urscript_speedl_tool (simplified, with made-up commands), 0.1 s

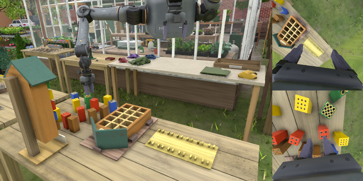R -347 495 1215, 0 100 0, 49 0 87, 36. L 206 130 1077, 0 100 0, 100 0 5, 94. Base. Camera 657, -2 38 93, 100 5 0

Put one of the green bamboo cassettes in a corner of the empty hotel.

right: speedl(in_tool([0.083, 0.048, 0.010, 0.01, 0.00, 0.69]), a=5)
right: rq_move(70)
left: speedl(in_tool([0.000, 0.000, 0.000, 0.00, 0.00, 0.00]), a=5)
left: rq_move(0)
set_base([-0.002, -0.003, 0.00])
